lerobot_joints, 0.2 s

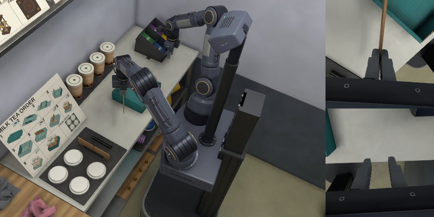R joints 13 10 -22 108 -17 52 -21, 340 -437 167, 0 -1 -100, -6 -100 1, 27. L joints -32 47 4 85 -22 62 -15, 454 -50 162, 0 1 -100, -89 -45 0, 2. Torso joints 523. Base. Camera -65 1069 1564, 16 -61 -77, -93 -36 9
{"right_j1.pos": 12.8, "right_j2.pos": 9.8, "right_j3.pos": -22.2, "right_j4.pos": 108.3, "right_j5.pos": -17.0, "right_j6.pos": 52.1, "right_j7.pos": -21.2, "right_grip.pos": 25, "left_j1.pos": -32.3, "left_j2.pos": 47.4, "left_j3.pos": 4.0, "left_j4.pos": 84.9, "left_j5.pos": -22.1, "left_j6.pos": 61.9, "left_j7.pos": -15.1, "left_grip.pos": 2, "t1.pos": 522.8, "forward.pos": 0.0, "left.pos": 0.0, "turn_left.pos": 0.0}

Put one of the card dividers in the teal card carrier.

{"right_j1.pos": 12.8, "right_j2.pos": 9.8, "right_j3.pos": -22.2, "right_j4.pos": 108.3, "right_j5.pos": -17.0, "right_j6.pos": 52.1, "right_j7.pos": -21.3, "right_grip.pos": 25, "left_j1.pos": -34.3, "left_j2.pos": 52.9, "left_j3.pos": 6.8, "left_j4.pos": 80.0, "left_j5.pos": -23.5, "left_j6.pos": 62.4, "left_j7.pos": -20.4, "left_grip.pos": 0, "t1.pos": 522.8, "forward.pos": -0.1, "left.pos": 0.0, "turn_left.pos": 0.0}
